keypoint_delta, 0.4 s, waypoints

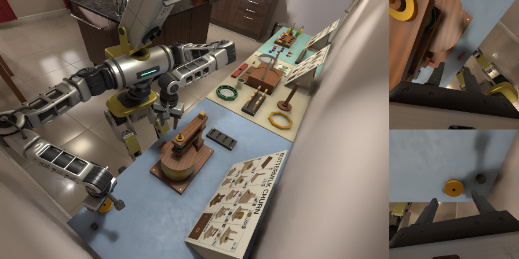R -259 735 263, -19 98 7, -33 0 -94, 80. L -41 597 548, 1 100 0, -97 1 25, 46. Base. Camera 1581, 9 74 66, 99 -12 0

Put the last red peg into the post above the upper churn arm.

R500500500 L478631543516499521484500481 B500500500
